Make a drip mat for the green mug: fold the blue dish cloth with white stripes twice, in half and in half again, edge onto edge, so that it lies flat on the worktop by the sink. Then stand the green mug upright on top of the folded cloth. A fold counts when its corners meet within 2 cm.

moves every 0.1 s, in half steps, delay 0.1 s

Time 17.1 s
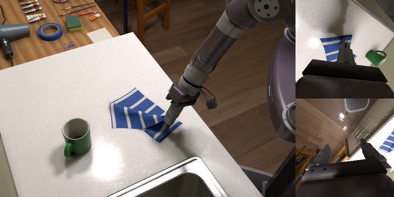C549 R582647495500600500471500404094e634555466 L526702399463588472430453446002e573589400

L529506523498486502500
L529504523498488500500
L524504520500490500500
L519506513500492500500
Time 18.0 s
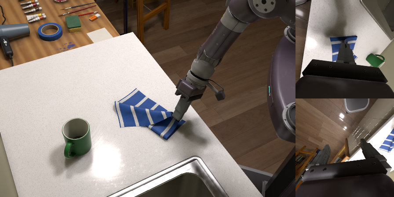C549 R582647495500600500471500404094e634555466 L534705406466588466438452439002e575591406

hold
L500498498
hold
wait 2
L506510501498496502500
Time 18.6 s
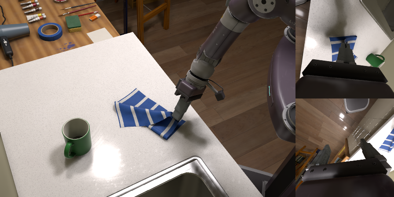C549 R582647495500600500471500404094e634555466 L534704405466588466438452439002e575591406

L509520502498494502500
L509520502498494502500
L506516501500494502500
L506514499
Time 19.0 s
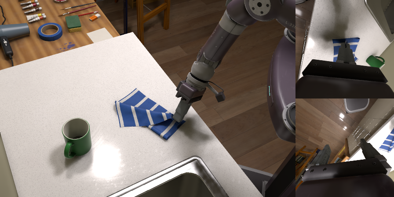C549 R582647495500600500471500404094e634555466 L535709406466587463442450436002e575595409

L506510497500498500515
L504504497500498500500
hold
hold
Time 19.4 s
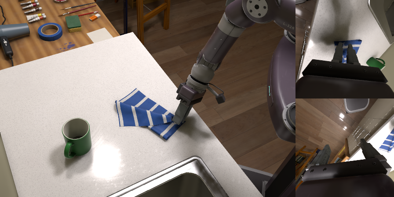C549 R582647495500600500471500404094e634555466 L535710406466587463442450436017e574596410

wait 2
L507480505500500500509
L510462510500500500510
L495454507502498500500
L470456504506496497514
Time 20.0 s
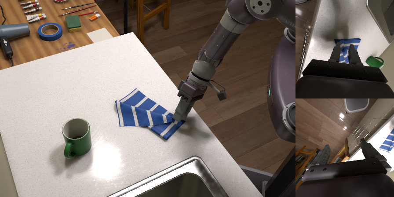C549 R582647495500600500471500404094e634555466 L536705407466587463442450435027e576591409

L437456502513488491500
L409460503522478486516
L395468504531472482500
L387476505535470481500
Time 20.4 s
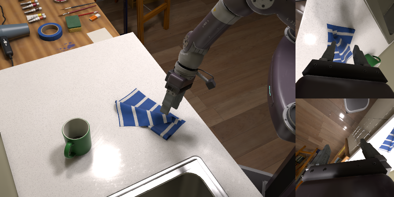C549 R582647495500600500471500404094e634555466 L521696408478593471447464423057e566587401

L387488505535470481500
L391496505533470481500
L407500503528476487500
L431504503519484492500
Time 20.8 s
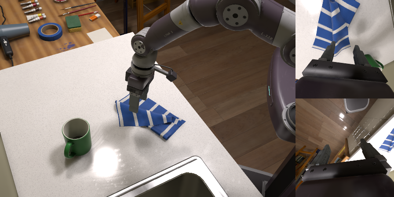C549 R582647495500600500471500404094e634555466 L494694409498600495465494406057e549597394

L460506502509492496500
L482508501506496499500
hold
L500500502
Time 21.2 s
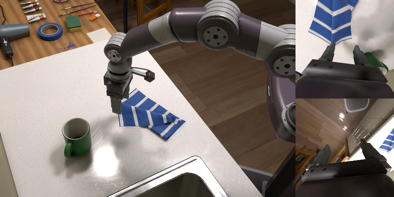C549 R582647495500600500471500404094e634555466 L487696410500600500470500405057e545603392

hold
hold
L505518493500500500486
L508538486500500500473
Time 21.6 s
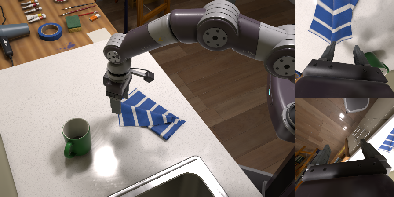C549 R582647495500600500471500404094e634555466 L487696410500600500469500405056e545604392

L507556484500498500500
L508564486
L506554491
L503536495
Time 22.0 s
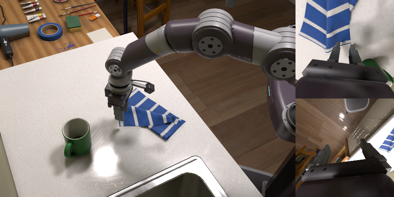C549 R582647495500600500471500404094e634555466 L489709407501600500470500405030e542611392

L502526498
L504518497
L502508500
L502502500500498500492
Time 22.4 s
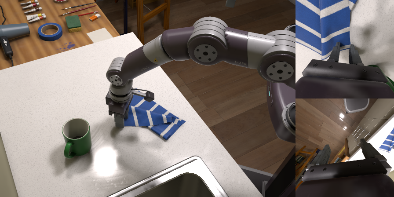C549 R582647495500600500471500404094e634555466 L489714407500600500470500405030e542614392

L502502502
L503502506500500500494
L505502507
L505502507500500500493
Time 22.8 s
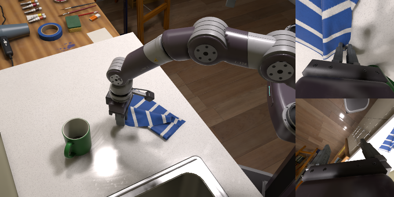C549 R582647495500600500471500404094e634555466 L489714407500600500471500404016e542614392

L505502507
L506502509500500500495
L506502509500500500495
L505502507
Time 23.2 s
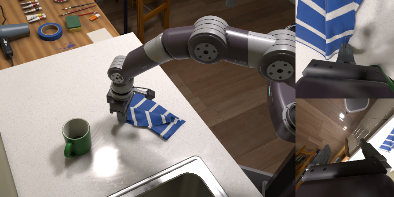C549 R582647495500600500471500404094e634555466 L489714409500600500471500404002e542614393

hold
hold
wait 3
L505478503498500500500
L506454511496500503500
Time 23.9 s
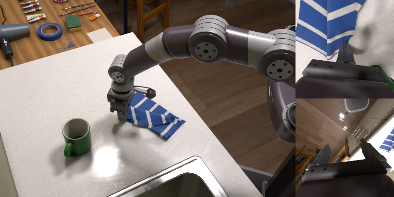C549 R582647495500600500471500404094e634555466 L490714410500600500471500404002e543612394

L509438525493500507500
L515436538490500510500
L518448552485502515500
L519462559481502518500
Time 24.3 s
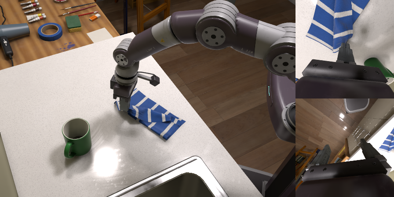C549 R582647495500600500471500404094e634555466 L492701416493600494471492405002e549603400

L520480563481500518500
L519498559483500517500
L518512550485500515500
L515518538488500512500
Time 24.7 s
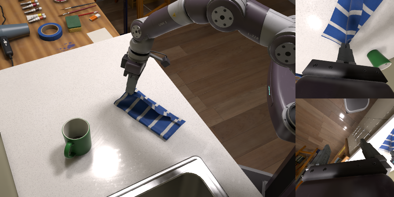C549 R582647495500600500471500404094e634555466 L496698430480596480473475407002e555604412

L511516524494500509500
L506512511497500505500
L503506504
hold
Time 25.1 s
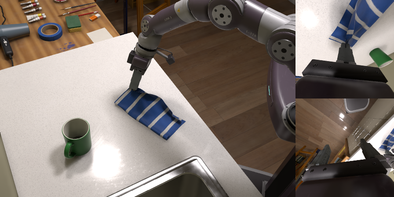C549 R582647495500600500471500404094e634555466 L497702435475594475475469408002e557607416

hold
hold
hold
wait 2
L503510506498500502500
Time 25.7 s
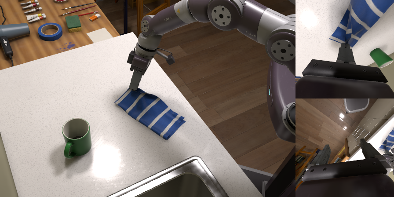C549 R582647495500600500471500404094e634555466 L497702435475594475475469408002e557607416

L506522511497500505500
L507528513497500505500
L504526509496500503500
L503524504
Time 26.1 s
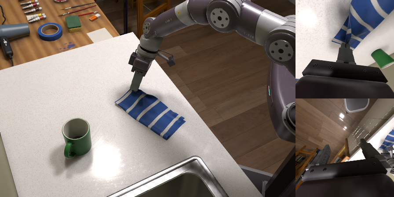C549 R582647495500600500471500404094e634555466 L498708438473592473476466409002e557612419

L502516502500500502518
L502508500
hold
hold
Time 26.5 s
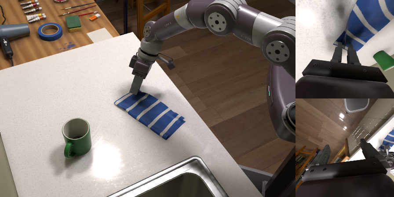C549 R582647495500600500471500404094e634555466 L498710438472592473476466409020e557614419

L504498499501500496512
L507496507515500483500
L513494516529500470509
L515496524534500467500
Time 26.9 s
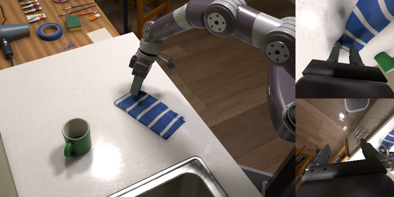C549 R582647495500600500471500404094e634555466 L499710440480596479474475407041e554613417

L516502530533500469503
L514506530523500479500
L511506526512500488500
L510508522
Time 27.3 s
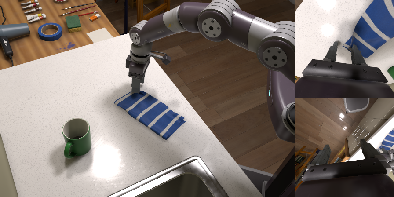C549 R582647495500600500471500404094e634555466 L502711446498600498471498404044e551616415

L507508515
L503510507
L502512502502500500500
L502506500
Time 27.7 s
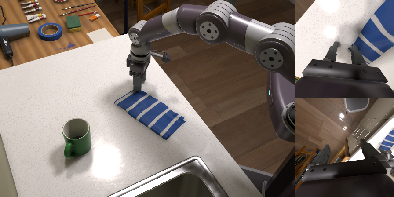C549 R582647495500600500471500404094e634555466 L503713449500600499471499404044e551619416

hold
hold
L502484498
L503466495
